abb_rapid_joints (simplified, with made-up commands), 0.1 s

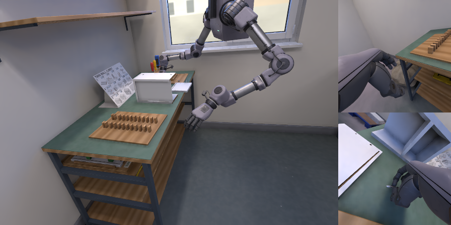R joints 16 30 68 65 -80 -82, 463 -412 822, 0 0 -100, 39 92 0, 0, tips 15 38 108, 21 53 109, 5 45 64, -12 42 58, -27 38 52. L joints -40 31 104 -39 -26 108, 331 432 878, 42 -13 -90, -71 -66 -24, 65, tips 15 -6 124, 24 -87 125, 5 -87 125, -14 -86 122, -36 -87 109. Torso joints 559. Base. Camera 436 1278 1417, 1 -88 -47, -99 5 -11
T_ROB_R: MoveAbsJ [15.5,29.7,68.0,65.3,-79.5,-82.2], v10, fine, tool0;
T_ROB_R: g_MoveTo 0.0;
T_ROB_R: Set_thumb [15.2,37.7,107.8];
T_ROB_R: Set_index [21.3,52.6,109.5];
T_ROB_R: Set_middle [5.0,44.7,64.2];
T_ROB_R: Set_ring [-11.6,41.9,57.8];
T_ROB_R: Set_little [-27.4,38.5,52.5];
T_ROB_L: MoveAbsJ [-39.9,31.3,104.5,-39.1,-26.4,108.4], v10, fine, tool0;
T_ROB_L: g_MoveTo 65.4;
T_ROB_L: Set_thumb [14.8,-6.5,124.1];
T_ROB_L: Set_index [24.1,-86.9,125.3];
T_ROB_L: Set_middle [5.0,-86.8,125.4];
T_ROB_L: Set_ring [-14.3,-86.4,122.2];
T_ROB_L: Set_little [-36.5,-87.2,109.5];
Set_torso [559.0];
Set_base [0.0,0.0,0.0];

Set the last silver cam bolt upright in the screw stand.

T_ROB_R: MoveAbsJ [15.3,30.0,68.8,65.5,-79.7,-81.7], v40, fine, tool0;
T_ROB_R: g_MoveTo 0.1;
T_ROB_R: Set_thumb [15.8,40.6,106.7];
T_ROB_R: Set_index [21.4,48.7,107.3];
T_ROB_R: Set_middle [5.0,44.7,64.1];
T_ROB_R: Set_ring [-11.5,42.0,57.7];
T_ROB_R: Set_little [-27.1,38.6,52.4];
T_ROB_L: g_MoveTo 65.2;
T_ROB_L: Set_thumb [14.9,-6.6,124.2];
T_ROB_L: Set_index [24.1,-87.1,125.3];
T_ROB_L: Set_middle [5.0,-86.6,125.3];
T_ROB_L: Set_ring [-14.4,-86.6,122.4];
T_ROB_L: Set_little [-37.0,-87.2,108.9];
Set_base [0.1,0.0,0.0];
